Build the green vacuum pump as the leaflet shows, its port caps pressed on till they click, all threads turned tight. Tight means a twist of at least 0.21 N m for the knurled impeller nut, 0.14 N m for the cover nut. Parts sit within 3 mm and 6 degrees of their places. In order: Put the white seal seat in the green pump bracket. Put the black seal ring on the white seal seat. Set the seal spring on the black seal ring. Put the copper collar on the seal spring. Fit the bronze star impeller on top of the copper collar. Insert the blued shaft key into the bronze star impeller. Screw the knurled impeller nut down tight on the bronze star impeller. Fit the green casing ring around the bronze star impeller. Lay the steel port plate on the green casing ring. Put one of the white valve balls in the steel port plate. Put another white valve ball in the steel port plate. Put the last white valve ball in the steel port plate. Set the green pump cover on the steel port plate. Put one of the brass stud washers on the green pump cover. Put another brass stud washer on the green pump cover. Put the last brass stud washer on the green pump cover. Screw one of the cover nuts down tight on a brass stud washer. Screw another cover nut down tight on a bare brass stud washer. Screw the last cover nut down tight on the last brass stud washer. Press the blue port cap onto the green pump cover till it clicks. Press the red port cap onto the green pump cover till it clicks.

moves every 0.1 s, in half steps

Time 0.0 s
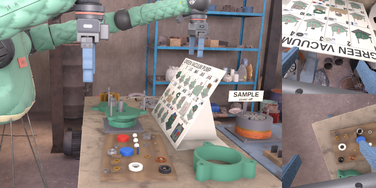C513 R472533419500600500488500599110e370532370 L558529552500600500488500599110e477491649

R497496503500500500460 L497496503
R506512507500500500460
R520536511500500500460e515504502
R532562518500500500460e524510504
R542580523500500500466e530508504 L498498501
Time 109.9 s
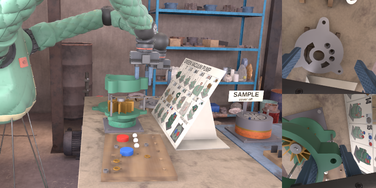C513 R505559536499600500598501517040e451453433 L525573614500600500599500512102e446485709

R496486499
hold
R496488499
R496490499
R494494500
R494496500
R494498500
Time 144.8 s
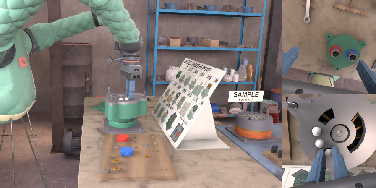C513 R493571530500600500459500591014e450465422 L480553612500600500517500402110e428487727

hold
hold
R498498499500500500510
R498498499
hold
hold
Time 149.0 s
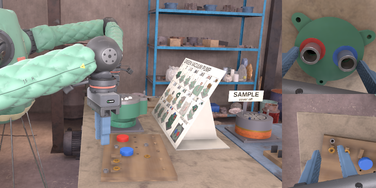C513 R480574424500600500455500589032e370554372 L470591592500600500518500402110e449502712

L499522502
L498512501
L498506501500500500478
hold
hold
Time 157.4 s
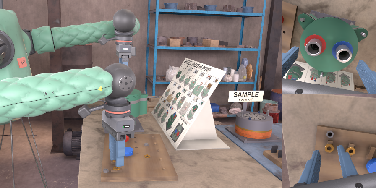C513 R489591428500600500455500589032e376545371 L485552533500600500482500598110e477503659

R497516503
R497518503
R496514501
hold
R499500502
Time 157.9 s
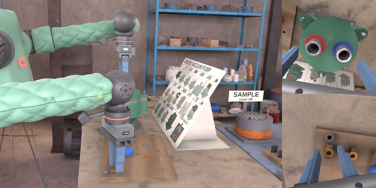C513 R488595428500600500455500589032e376546371 L485552533500600500482500598110e477503659

R499496502
R499496502502500499482 L499496502
hold
hold
hold
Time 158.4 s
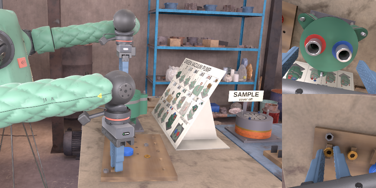C513 R489595428500600501455500589018e376546371 L486552533500600500482500598110e477503659

L497496505
L497494526
R496490501498500501495 L495490554
R497466503 L493492583
R497436505 L491494600
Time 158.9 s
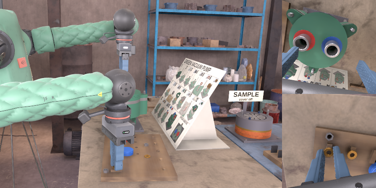C513 R489593428500600500455500589017e376545371 L485551542500600500482500598110e474503669

R501420518 L492496609
R504422536 L492498609e463510588
R510434564500500500500 L494500608502500499500e458508591
R512448586 L494500608e454508586
R517456601 L492500610
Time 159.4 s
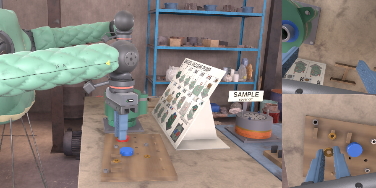C513 R491576440500600500455500589017e385529371 L483551570500600500482500598110e462505695

R515460604502502499500e579362523 L492498609
R516458608e584366532 L492498610
R516460606e587372543 L492500609
R516460606e590378551 L493500606
R516460606e587390558 L493500600
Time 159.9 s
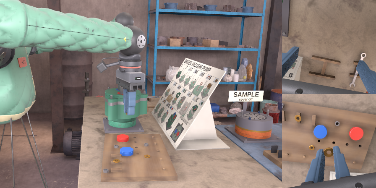C513 R495567467500600500456500590017e404497379 L482552597500600500483500598110e445509718

R516458608e590398566 L493498583
R516458608500502500500e589404570 L494498560
R518460605e586414573 L497496532
R517462603e580420577
R516466606e580432581
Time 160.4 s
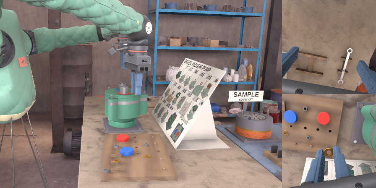C513 R500557494500600500457500590017e424474396 L481552611500600500483500598110e436510727

R517466610e581436587
R517472610e580444589
R517476610502502499500e577450592 L497498503
R515486610e577460594
R516494608e575468595
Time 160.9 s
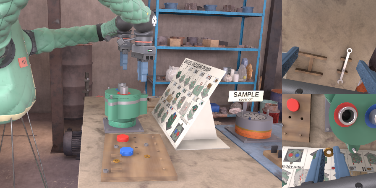C513 R504551522500600500458500591017e441459418 L481552611500600500482500598110e436510727

R513508590e568482584
R511520566e556496565
R504532536e543510542
R501538516e535516527
R499526502e522516512
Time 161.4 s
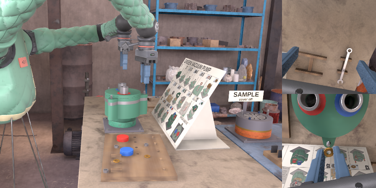C513 R507558537500600500458500591017e452457432 L481552611500600500482500598110e436510727

Re515510508
hold
hold
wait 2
R498498499 L499498498
R497498497
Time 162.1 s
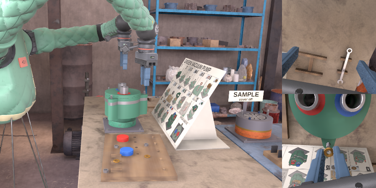C513 R507559537500600500458500591017e453457432 L481552611500600500482500598110e436510727

hold
L498496499
hold
hold
R498500501
R498504501
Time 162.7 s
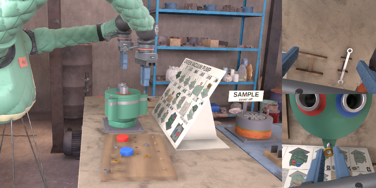C513 R507559537500600500458500591017e453457432 L481552610500600500482500598110e436510727

R498506501
R498508501
R498508501499502498500
R498508499
R498508499
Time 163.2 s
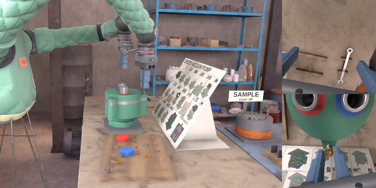C513 R507562537501600500458500591017e454458432 L481552610500600500482500598110e436510727

R498508501
R500510500
R500510500
R498510499
R498508499
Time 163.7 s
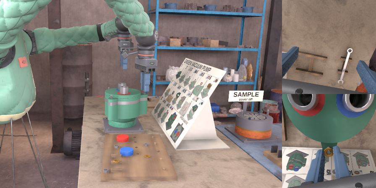C513 R507565537501600500458500591017e455459433 L481552610500600500482500598110e436510727

R498508499
R498508501
R498510501
R498506501
hold
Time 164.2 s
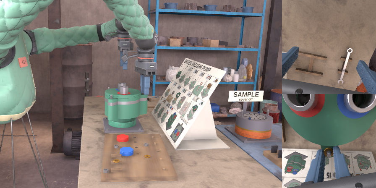C513 R507568537501600500458500591017e456459433 L481552610500600500482500598110e436510727

hold
R498498501500500500510
hold
hold
hold
R498490499
